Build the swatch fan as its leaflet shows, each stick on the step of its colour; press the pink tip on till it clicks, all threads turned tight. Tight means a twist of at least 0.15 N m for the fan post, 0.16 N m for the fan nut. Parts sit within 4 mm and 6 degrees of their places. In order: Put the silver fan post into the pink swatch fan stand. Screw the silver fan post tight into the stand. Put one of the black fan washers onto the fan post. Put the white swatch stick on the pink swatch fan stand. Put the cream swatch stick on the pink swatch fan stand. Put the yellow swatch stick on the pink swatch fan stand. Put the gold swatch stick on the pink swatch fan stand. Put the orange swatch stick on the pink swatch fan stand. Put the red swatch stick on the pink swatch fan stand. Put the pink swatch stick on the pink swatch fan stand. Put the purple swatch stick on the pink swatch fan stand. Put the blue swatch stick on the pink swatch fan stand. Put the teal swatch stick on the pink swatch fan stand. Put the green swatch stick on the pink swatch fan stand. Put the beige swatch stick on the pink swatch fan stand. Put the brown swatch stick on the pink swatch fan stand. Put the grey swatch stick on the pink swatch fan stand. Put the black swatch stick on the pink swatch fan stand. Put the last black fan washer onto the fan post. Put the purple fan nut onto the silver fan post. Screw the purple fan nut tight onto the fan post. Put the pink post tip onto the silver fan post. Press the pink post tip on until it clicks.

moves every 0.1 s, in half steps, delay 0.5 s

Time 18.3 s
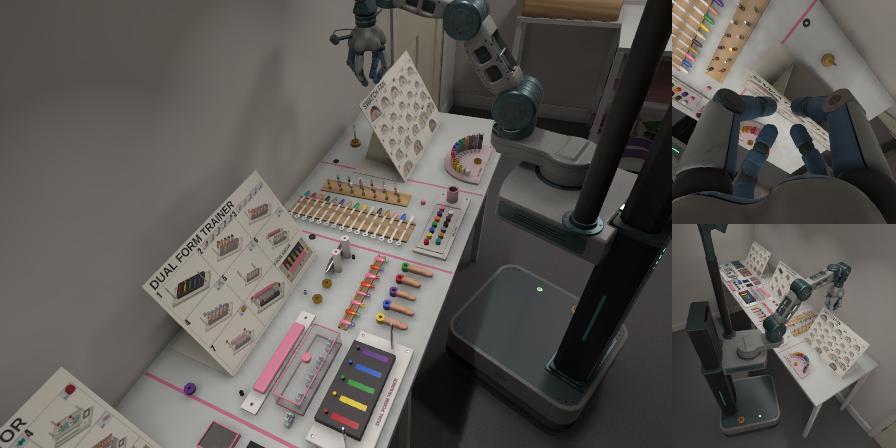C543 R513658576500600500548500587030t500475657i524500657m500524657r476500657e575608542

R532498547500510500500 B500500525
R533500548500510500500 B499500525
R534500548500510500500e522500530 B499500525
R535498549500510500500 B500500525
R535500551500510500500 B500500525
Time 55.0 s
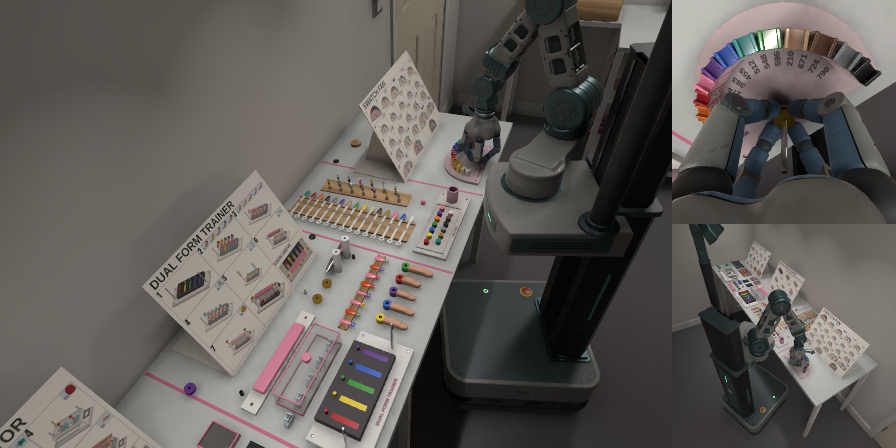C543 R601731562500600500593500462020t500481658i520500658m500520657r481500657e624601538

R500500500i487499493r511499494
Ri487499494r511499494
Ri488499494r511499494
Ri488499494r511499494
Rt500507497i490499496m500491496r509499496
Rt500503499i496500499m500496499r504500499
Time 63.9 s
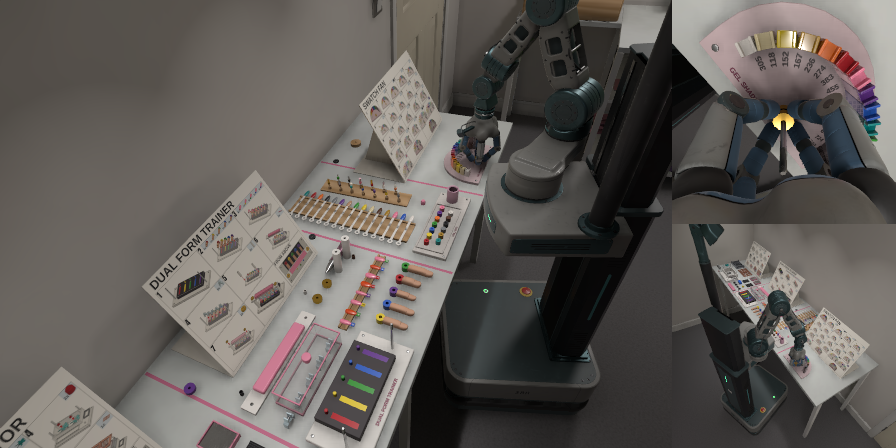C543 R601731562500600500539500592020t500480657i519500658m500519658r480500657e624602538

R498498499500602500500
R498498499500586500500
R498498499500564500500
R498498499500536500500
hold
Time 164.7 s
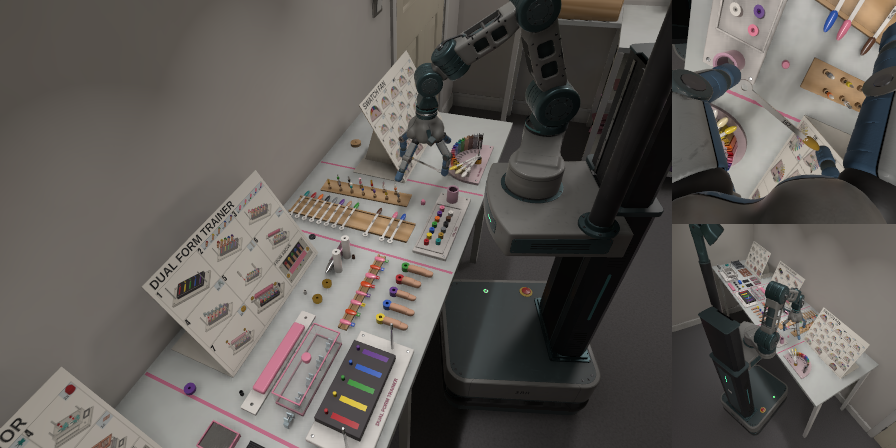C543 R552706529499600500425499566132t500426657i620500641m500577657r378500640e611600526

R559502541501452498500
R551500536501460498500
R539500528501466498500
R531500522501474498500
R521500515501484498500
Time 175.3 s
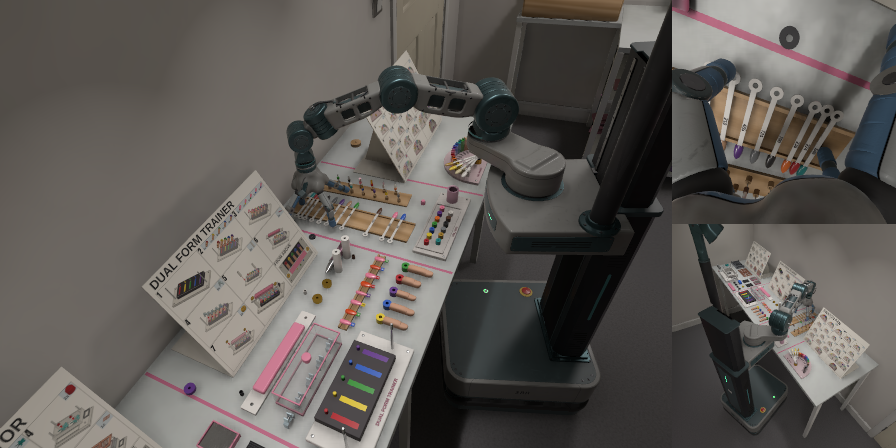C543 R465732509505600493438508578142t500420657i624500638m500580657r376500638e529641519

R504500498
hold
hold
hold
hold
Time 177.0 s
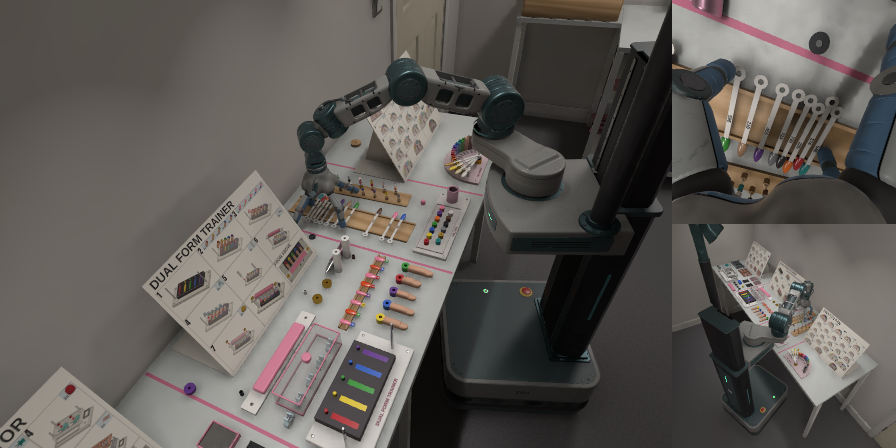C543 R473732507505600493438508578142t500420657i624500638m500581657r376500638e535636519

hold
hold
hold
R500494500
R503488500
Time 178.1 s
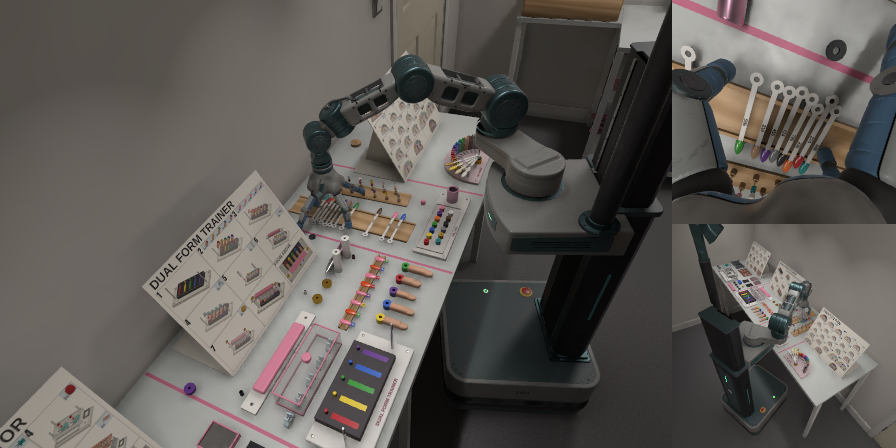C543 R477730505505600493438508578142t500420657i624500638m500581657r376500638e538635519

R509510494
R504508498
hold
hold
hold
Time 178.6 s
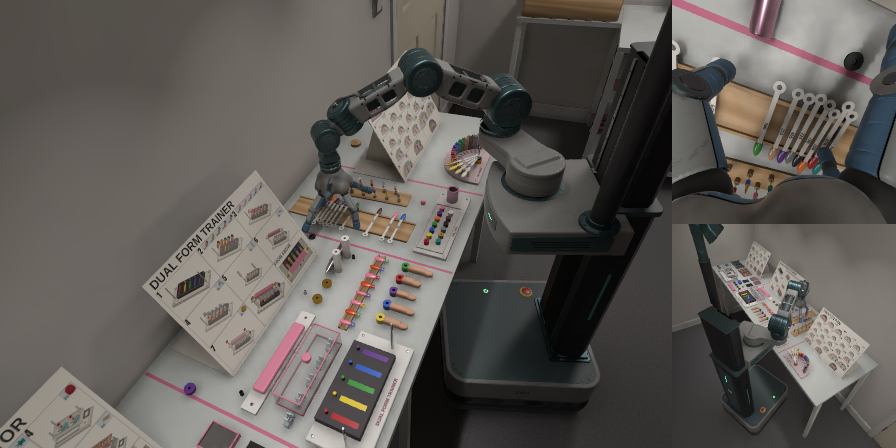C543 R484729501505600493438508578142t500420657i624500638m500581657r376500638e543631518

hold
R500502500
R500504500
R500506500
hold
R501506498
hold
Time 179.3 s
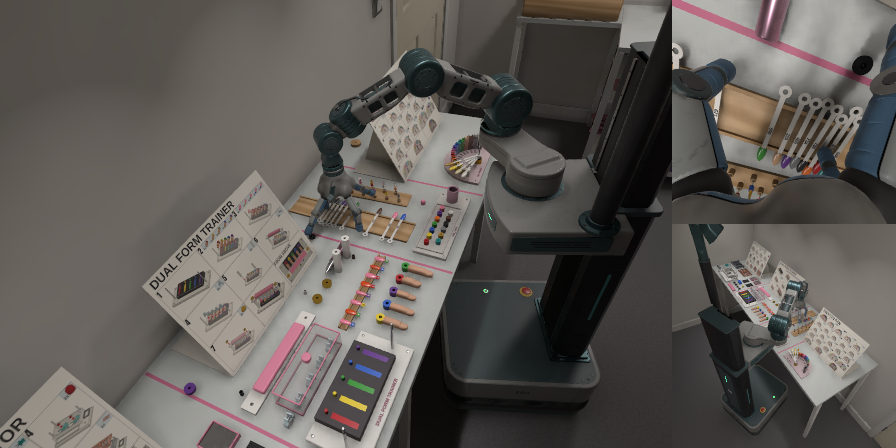C543 R485730501505600493438508578142t500420657i624500638m500581657r376500638e544631517

R504504498
R507502497m500499501
R510502497m500498501
R510504497
R508504496m500496501
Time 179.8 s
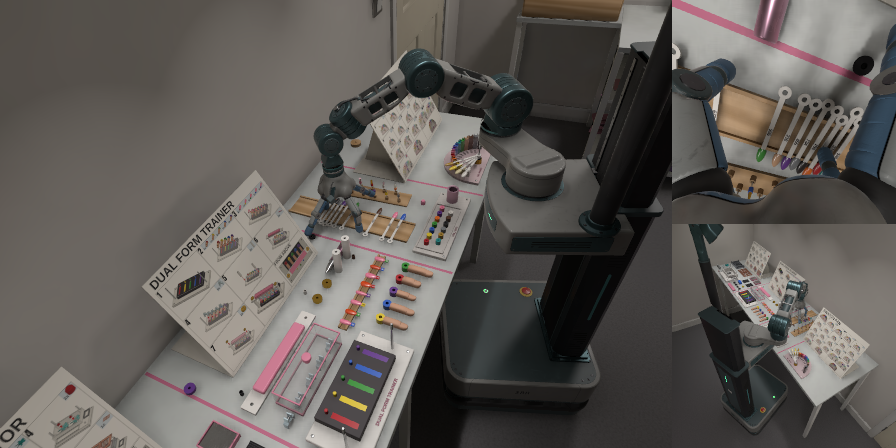C543 R485731501505600494438508578142t500420657i624500638m500581657r376500638e544631517

R508502496m500495501
R508502496
R507504497m500494501
R503504500
R498504499m500495502
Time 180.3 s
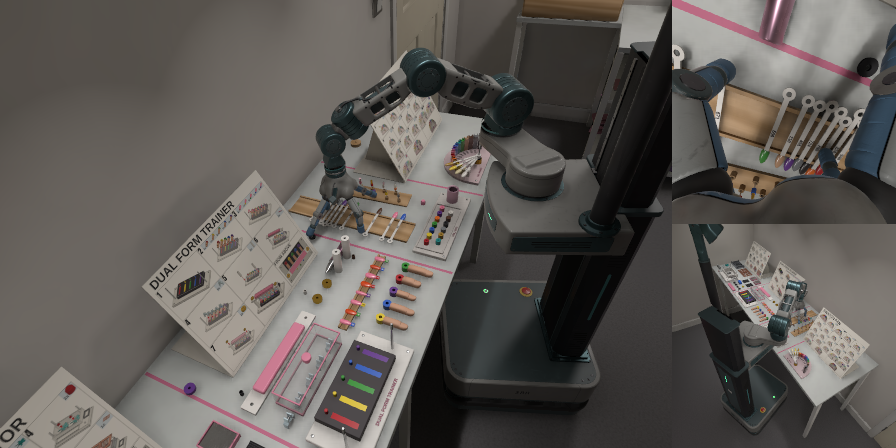C543 R486731500504600494438507578144t500420657i624500638m500583657r376500638e545630517

R496504499m500495502
R494504498
R495504497
R495506494
R495506494
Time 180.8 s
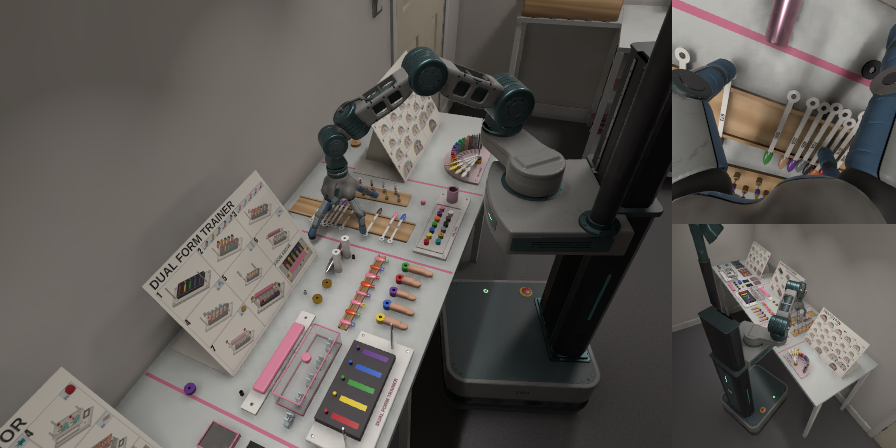C543 R487731499504600494438507578142t500420657i624500638m500581657r376500638e545630517

R497504493m500498500
hold
Rm500499500
R500504500
hold
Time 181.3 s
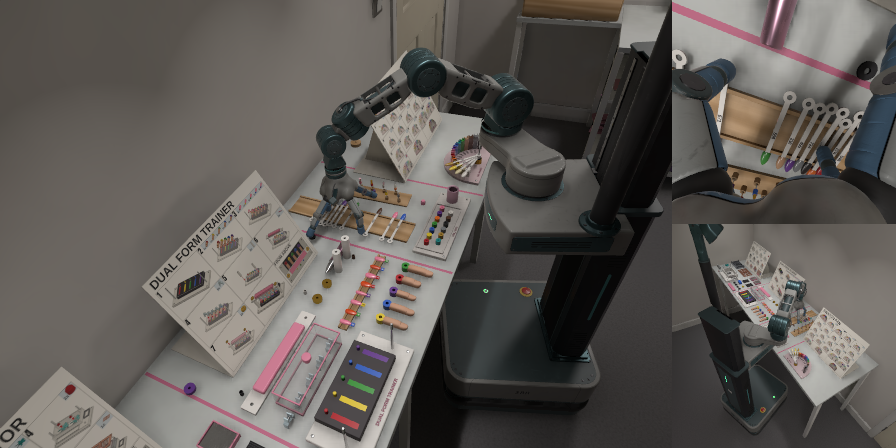C543 R486731499504600494438507578140t500420657i624500638m500579658r376500638e544630516

hold
hold
Rm500500501
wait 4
R503504502m500501499
R508504503
R509504504
R511504505
R511504505
R513504506m500499501
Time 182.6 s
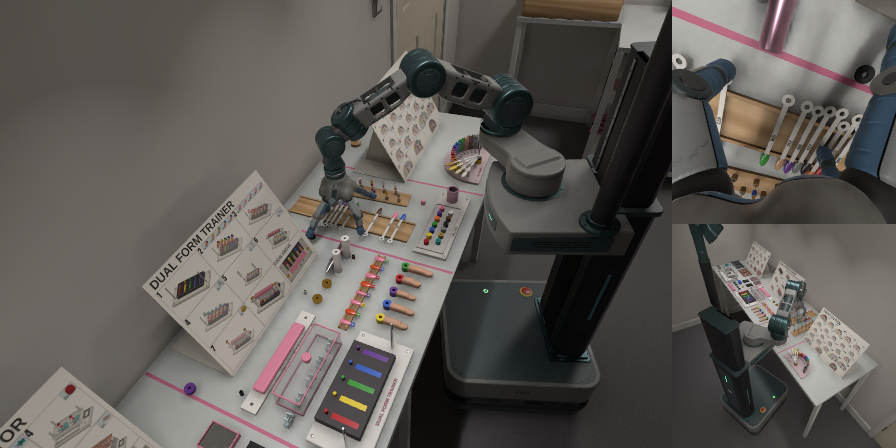C543 R486731498504600494438507578140t500420657i624500638m500579658r376500638e544630516

R510502507
R508502506m500498501
R507504505
hold
Rm500497501
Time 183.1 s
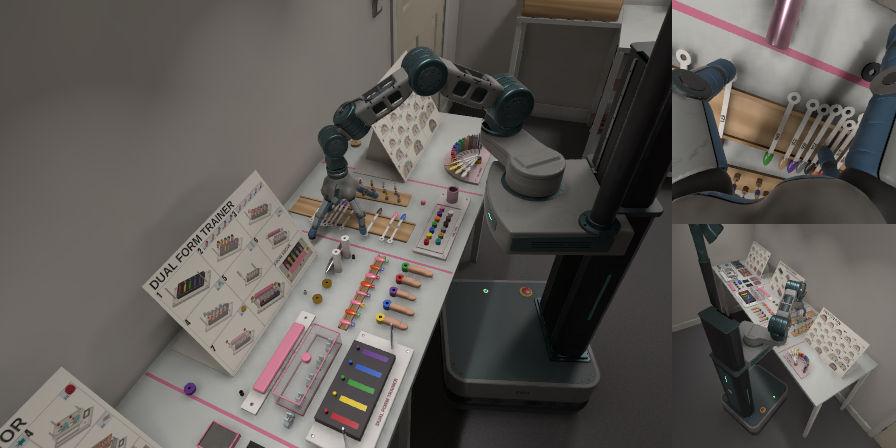C543 R488731499504600494437508578142t500420657i624500638m500581657r376500638e546629517

hold
hold
R505504503
R507504505m500496501
R510502507
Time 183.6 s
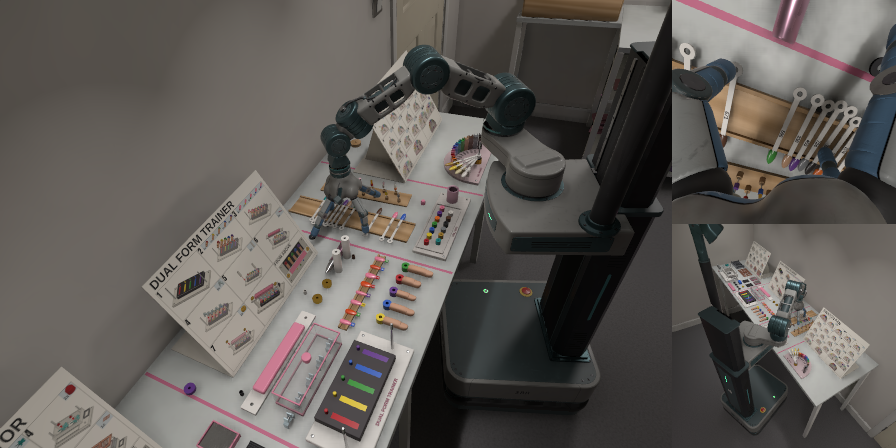C543 R489731500504600494437507577143t500420657i624500638m500581657r376500638e547629517

R510504510
R510504510m500496501
R509502509
R504498505
R499494502
R490490498
R483486496m500499500
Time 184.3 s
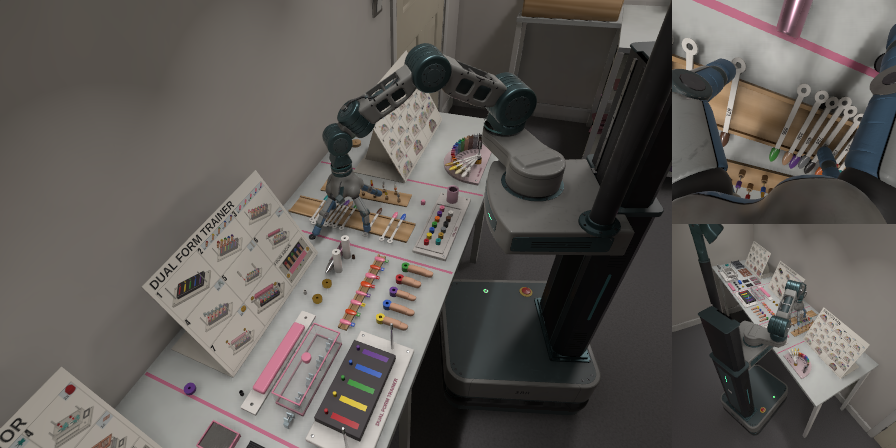C543 R491731501504600494437507577141t500420657i624500638m500580658r376500638e548628518

R476490496m500502499
R472496495
R472502498
R478504499
R490506500m500501500
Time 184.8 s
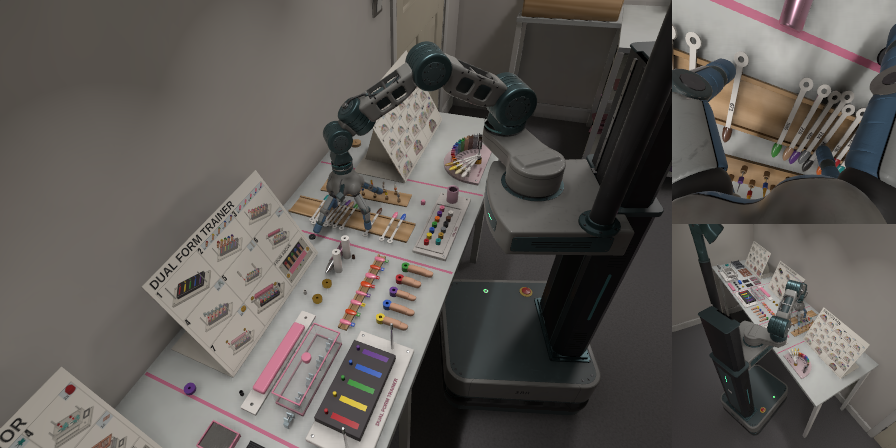C543 R491730502505600493437508578139t500420657i624500638m500578658r376500638e548627518

R496506499
R498504499
hold
hold
R500502500
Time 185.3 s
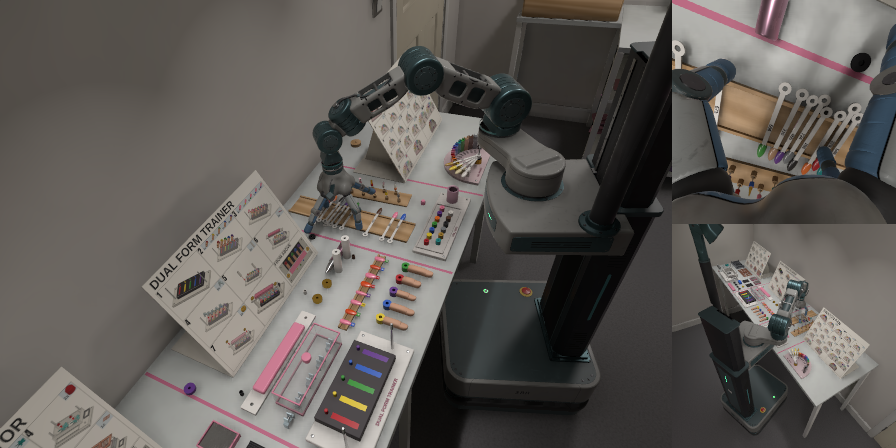C543 R484729501505600493438509578141t500420657i624500638m500579657r376500638e543630518

R499506502
R499506502
R500504500
R501504498
R500504497
R502504494
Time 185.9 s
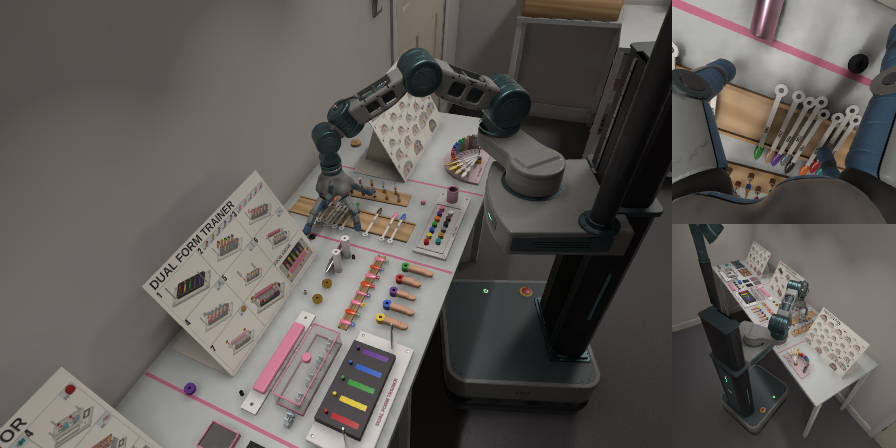C543 R484730501505600493438509578141t500420657i624500638m500580657r376500638e542630517

R502502490
R504502488
R504502488m500497501
R504502491
R503502492m500496501
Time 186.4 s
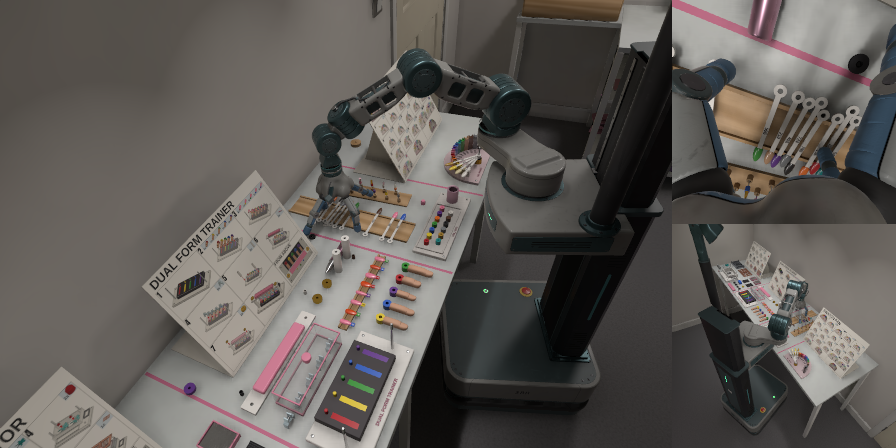C543 R483731501505600494438508578142t500420657i624500638m500581657r376500638e542631517

Rm500495501
hold
hold
R500490500m500496501
R502478501500502497500m500496501
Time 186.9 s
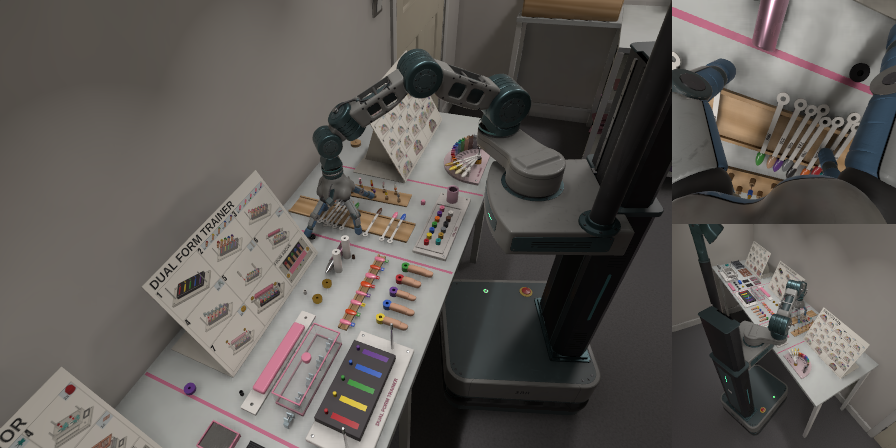C543 R484731499505600494438508578144t500420657i624500638m500583657r376500638e542630516

R499462504500506497500m500499500
R494448508500514497500m500501500e510482510
R489440516501530498500m500502499e511484512
R487440525504546498500
R483450532506556499500
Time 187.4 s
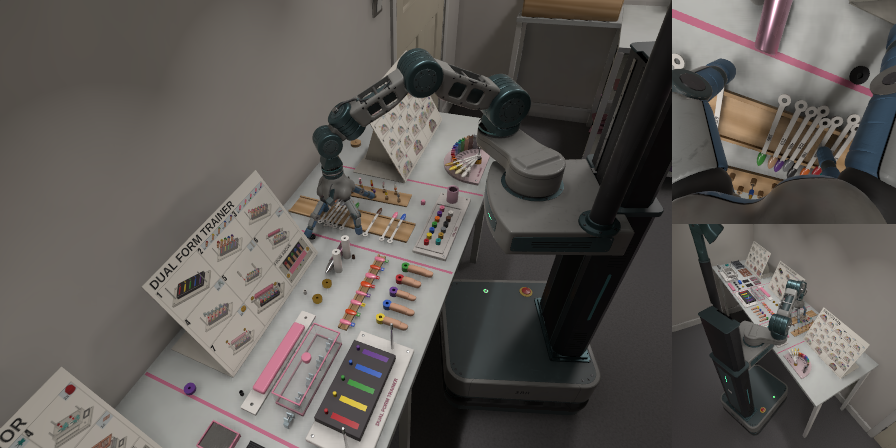C543 R484730498505600493438508578140t500420657i624500638m500579658r376500638e543630516

R480464535507560500500m500501500
R480490535509562501500
R480514535509562501500
R481534531508558503500
R482542526505552503500e485526504
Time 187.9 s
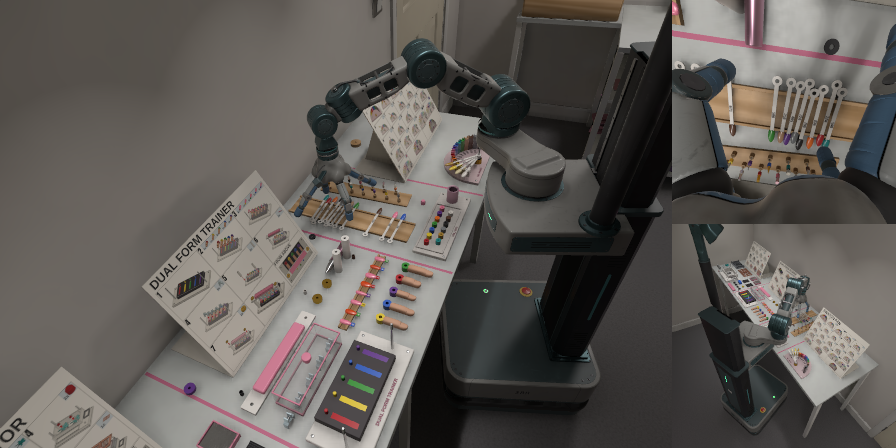C543 R482715502505600494461508592141t500420657i624500638m500579657r376500638e545625518

R488546524503542502500
R488544521502534501500
R491538513502526501500
R494534508500518500500
R498524506500510500500
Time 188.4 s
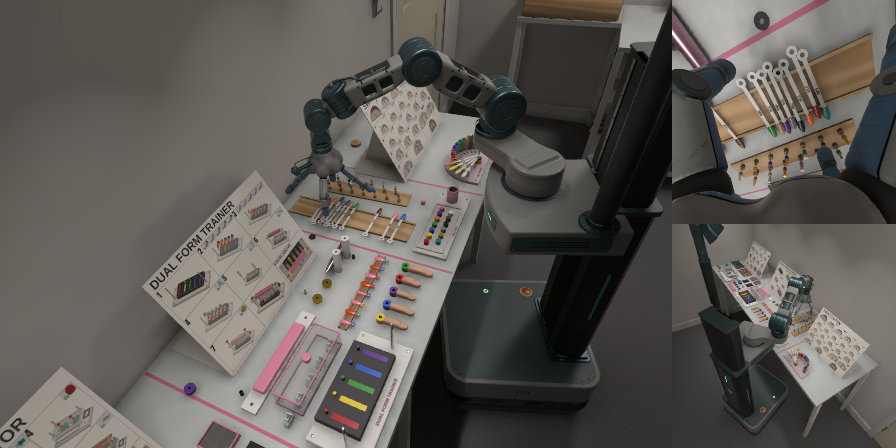C543 R476718512501600499520501598141t500420657i624500638m500580657r376500638e542626520

R498516503
hold
R501502498
hold
hold
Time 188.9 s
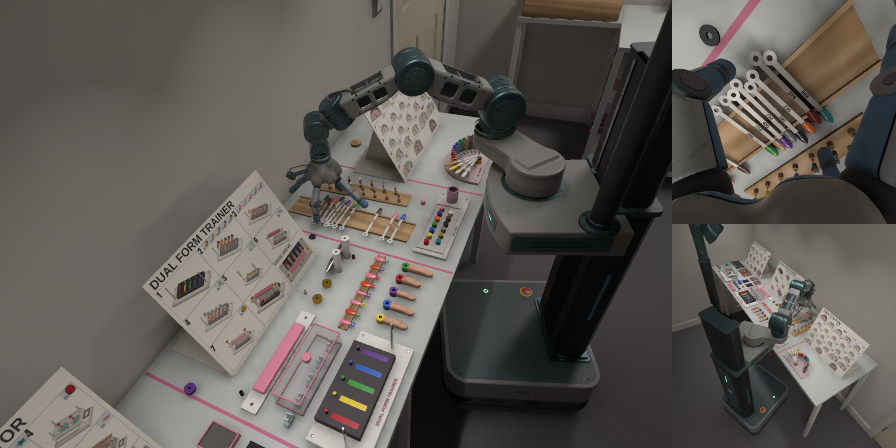C543 R474728516501600500541500591141t500420657i624500638m500580657r376500638e539631520

R500508500
R498516499
R498522499
R498522499
R500518500
R500512500
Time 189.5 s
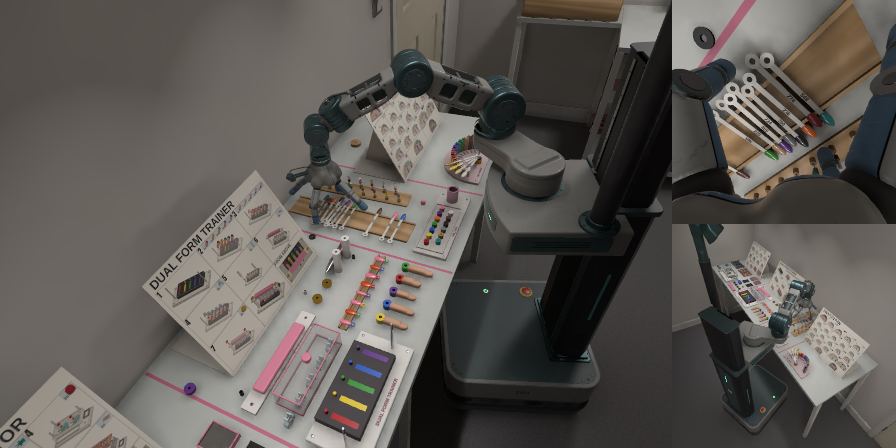C543 R474729515501600500542500591141t500420657i624500638m500580657r376500638e538632520

R500506500
R500502500
hold
hold
Rt500506500m500494500
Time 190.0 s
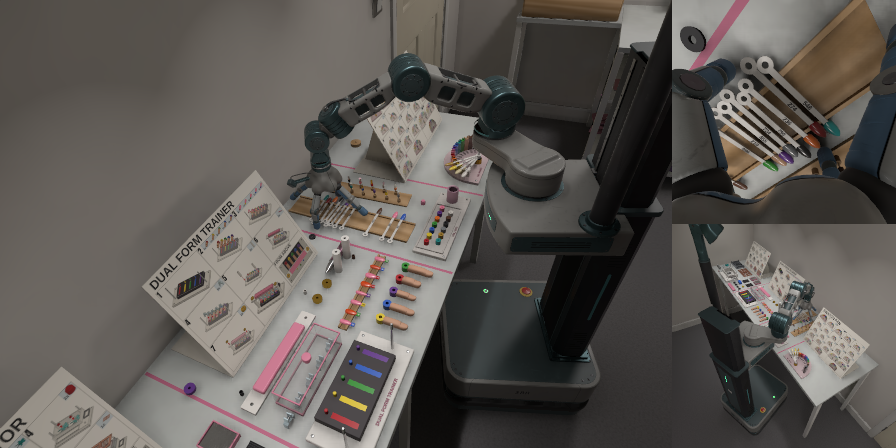C543 R474734515501600500542500591141t500420657i624500638m500580657r376500638e536634520

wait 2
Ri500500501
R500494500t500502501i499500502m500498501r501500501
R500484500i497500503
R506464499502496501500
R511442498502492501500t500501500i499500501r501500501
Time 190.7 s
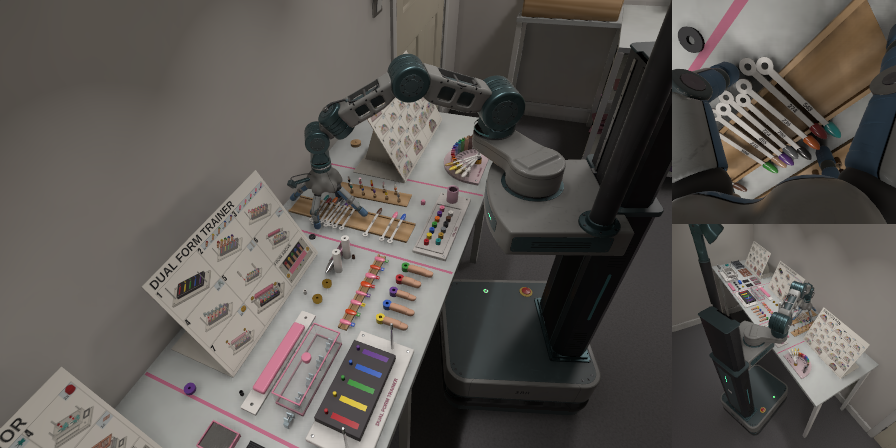C543 R474735515501600500542500591133t500425657i624500638m500576657r376500638e536635520

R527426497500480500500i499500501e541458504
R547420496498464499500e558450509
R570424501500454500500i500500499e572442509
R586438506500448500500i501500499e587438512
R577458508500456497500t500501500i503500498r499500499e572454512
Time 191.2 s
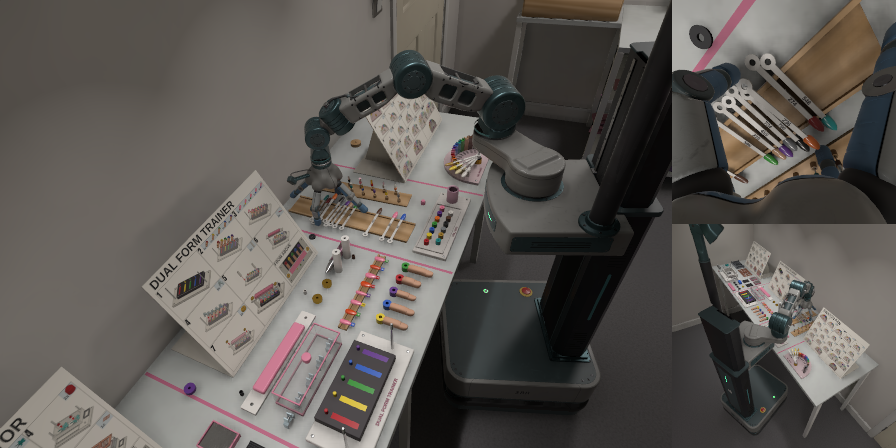C543 R474730515500600500540500592132t500425658i621500640m500576658r377500639e538632520

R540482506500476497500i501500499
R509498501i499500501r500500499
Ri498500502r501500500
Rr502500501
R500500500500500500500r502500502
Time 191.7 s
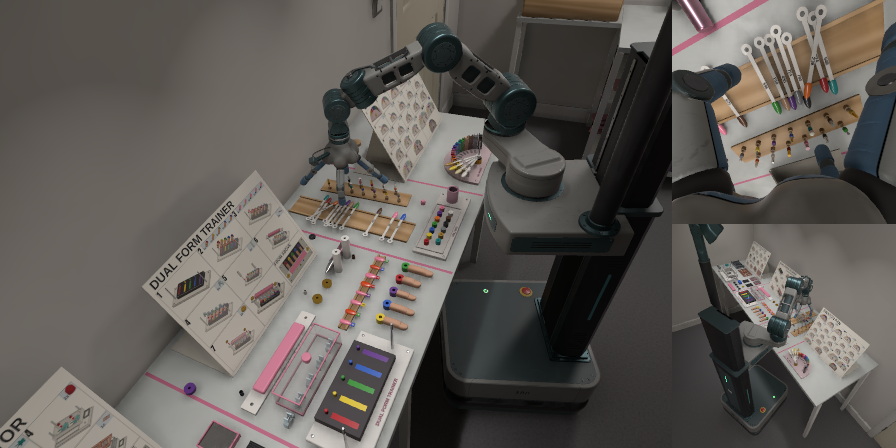C543 R491711516499600500504500600129t500426658i622500640m500574658r378500640e555618522

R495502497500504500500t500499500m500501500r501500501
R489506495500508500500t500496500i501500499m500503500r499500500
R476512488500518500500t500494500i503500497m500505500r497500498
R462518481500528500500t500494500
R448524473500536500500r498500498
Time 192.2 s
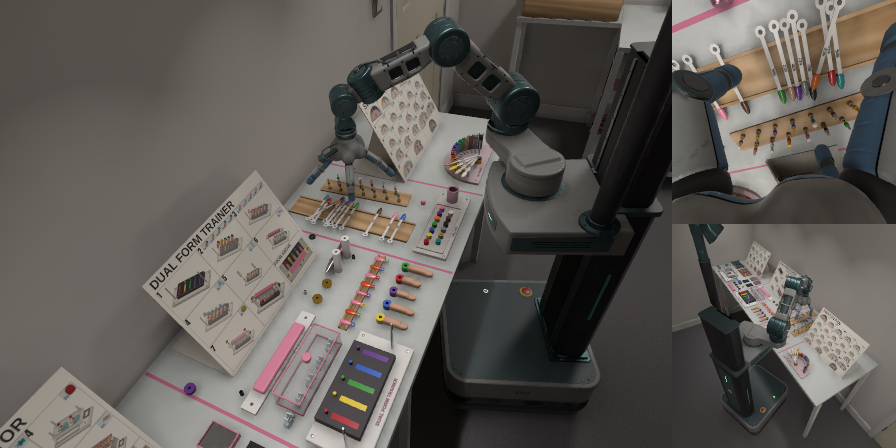C543 R493710516500600500498500600129t500427658i621500641m500574658r379500640e559615523

R440530470500544500500m500502499
R440534470500544500500
R443536473500540503500
R451536476500534503500
R459534478500530503500
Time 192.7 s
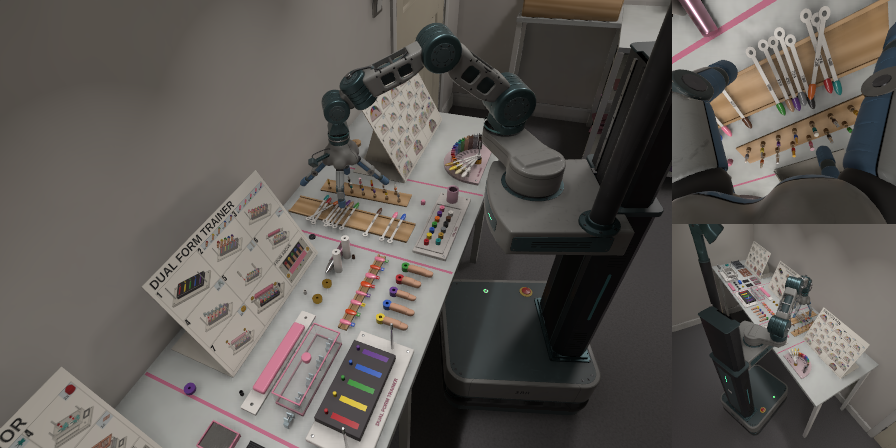C543 R487713513500600500514500599139t500421658i623500639m500579658r377500639e554618521

R465534483500526500500
R472532485500520500500
R480530491499514502500e482530495
R487526494500510503500
R494520498
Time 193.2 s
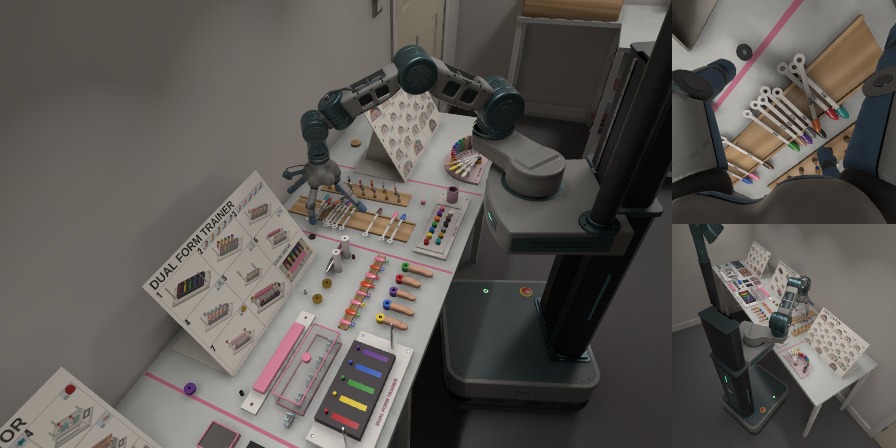C543 R473722505500600500549500587141t500420658i624500638m500580657r376500638e539628516

R497514498
R500508500500500500500
R500502500
hold
hold
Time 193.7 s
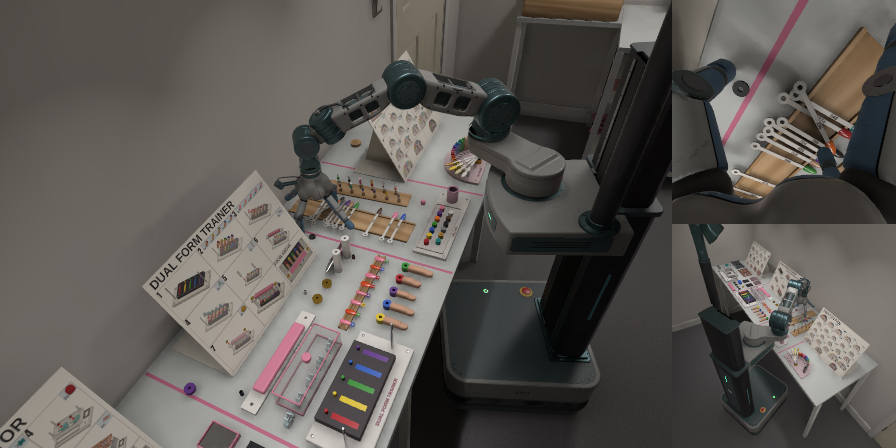C543 R467730502500600500562500579141t500420658i624500638m500580657r376500638e532635513

R499502502
R498504503
R496504502
R494502501
R494502501
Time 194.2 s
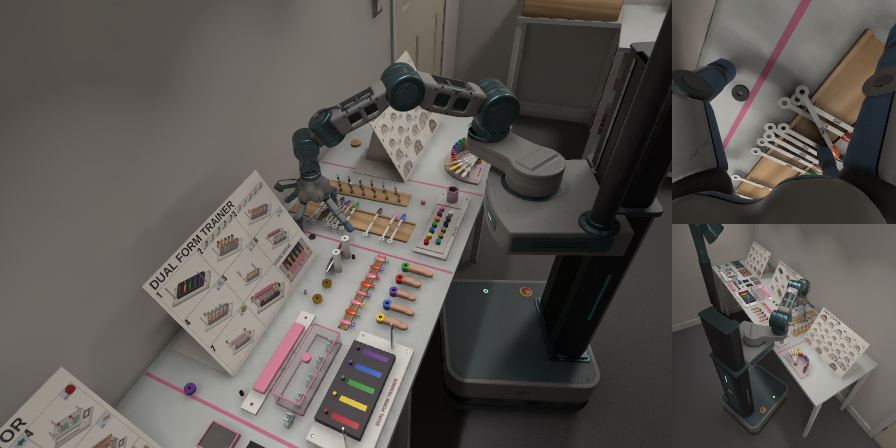C543 R466731502500600500562500578141t500420658i624500638m500580657r376500638e531636512

R495504504
R495502504
R495502504
R493502503
R495500504
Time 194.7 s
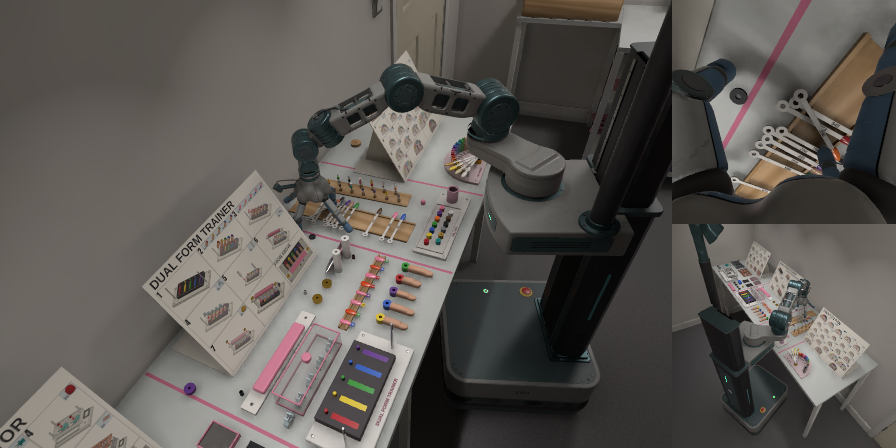C543 R465732503500600500562500579141t500420658i624500638m500580657r376500638e531637512

hold
hold
hold
hold
R497500500
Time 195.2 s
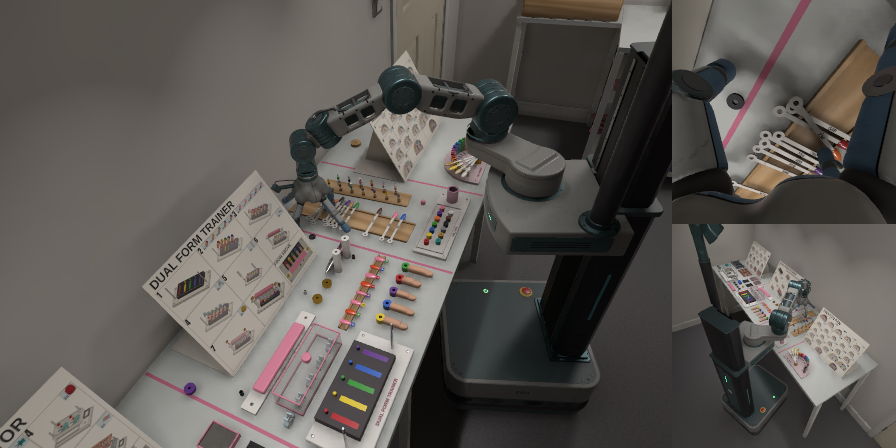C543 R464733503500600500562500579141t500420658i624500638m500580657r376500638e529638512

hold
R496500502
hold
hold
hold
R502494501
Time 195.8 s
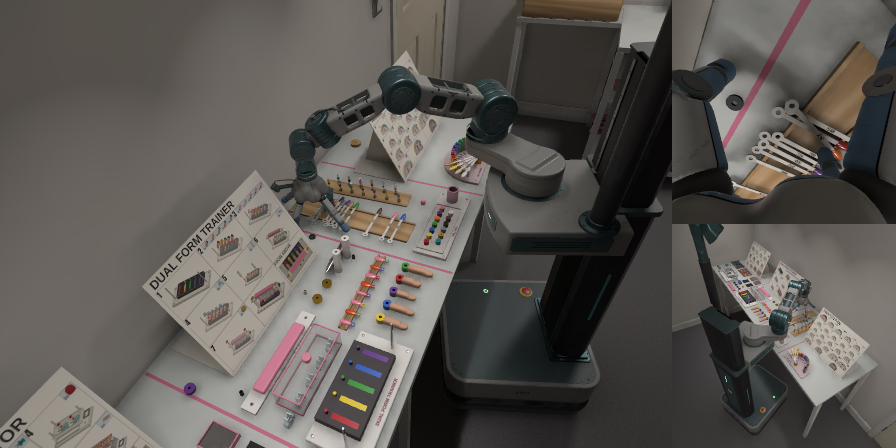C543 R463733504500600500562500579141t500420658i624500638m500580657r376500638e529638513

R504486505
R509478516500502500500
R515476528
R520482538500504500500
R522492542500506500500
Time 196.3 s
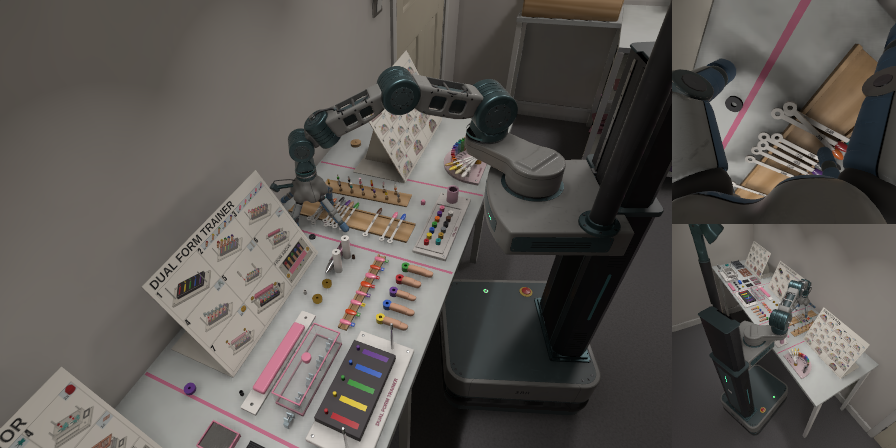C543 R463733504500600500562500579141t500420658i624500638m500580657r376500638e529639513

R518500537
R514504529500504500500
R507506517
R503506510
R502504504
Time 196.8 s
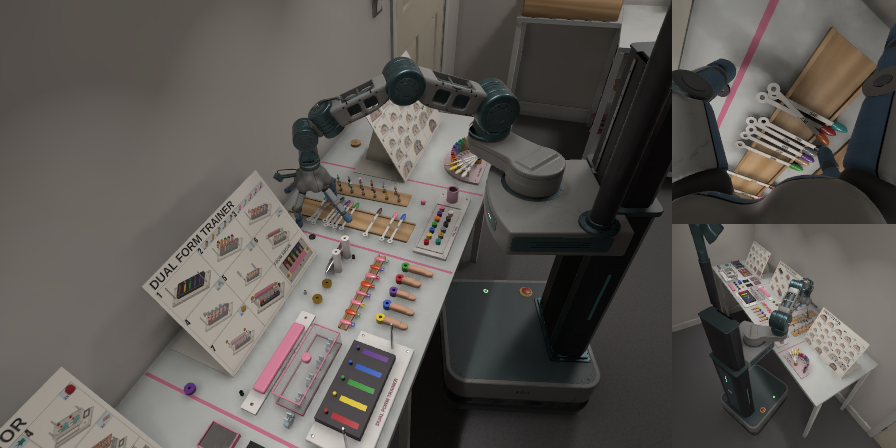C543 R467728512500600500564500577141t500420658i624500638m500580657r376500638e533634517

hold
hold
hold
R498506499500502500500
R497512500498504499500
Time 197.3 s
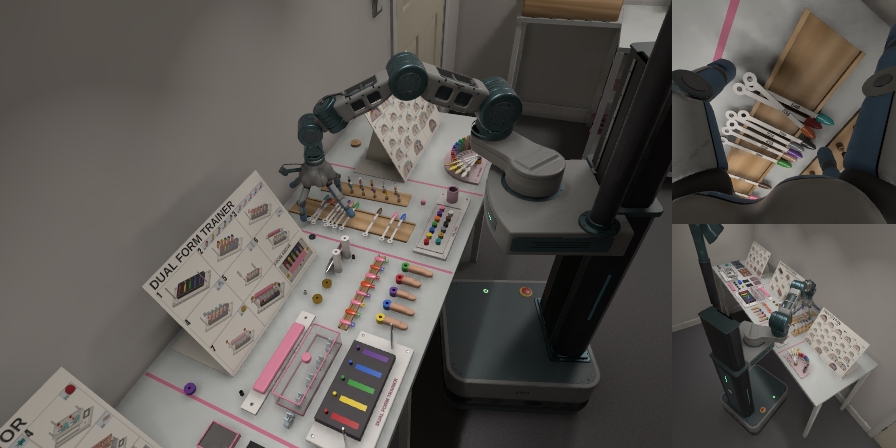C543 R469729516500600500566500575141t500420658i624500638m500580657r376500638e535633520

R499518502
R499522502e498518503
R500518500
R500512500
hold
hold
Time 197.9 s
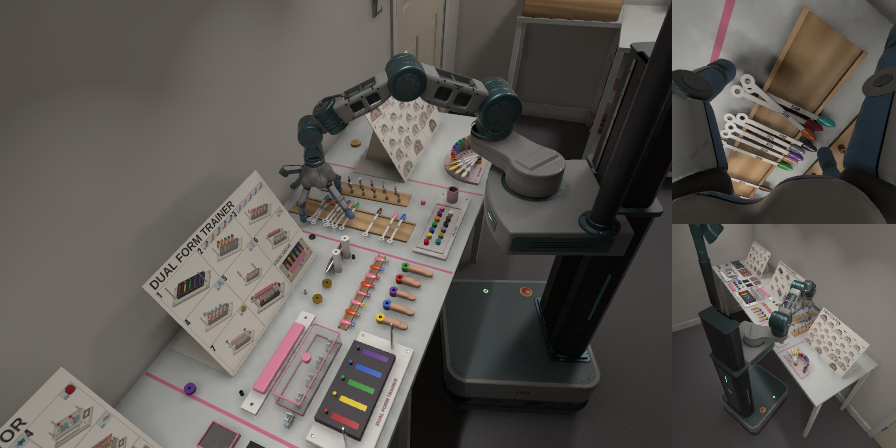C543 R469731516500600500567500574141t500420658i624500638m500580657r376500638e534634520

hold
Rt500504500m500494501
hold
Rt500504500m500494500
Rt500501500m500499500
Ri499500501r501500501
Rt500501500m500499500
